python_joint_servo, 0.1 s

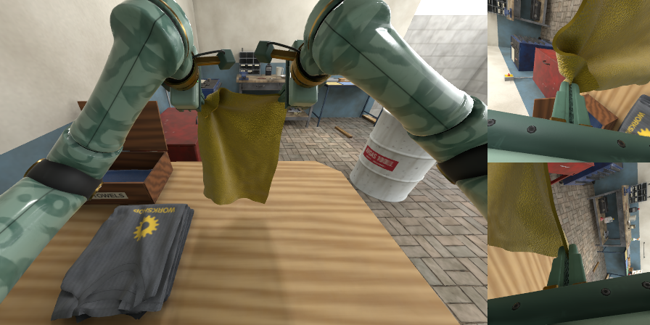R joints 100 27 -59 105 89 -117 11, 583 -100 1289, 82 11 -56, 57 -1 82, 3. L joints 88 17 -43 104 89 -144 16, 585 114 1282, 82 1 -58, -58 0 -82, 2. Torso joints 344. Base. Head 0 36. Camera 152 0 1396, 81 0 -59, 0 -100 0
right.servo_j([1.744, 0.473, -1.029, 1.825, 1.550, -2.042, 0.184])
right.gripper.move(0.003)
left.servo_j([1.538, 0.293, -0.758, 1.812, 1.547, -2.511, 0.280])
left.gripper.move(0.002)
torso.move(0.344)
base.move(0.000, 0.000, 0.000)
head.move(0.001, 0.630)

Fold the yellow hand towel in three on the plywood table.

right.servo_j([1.744, 0.473, -1.029, 1.826, 1.550, -2.042, 0.182])
right.gripper.move(0.000)
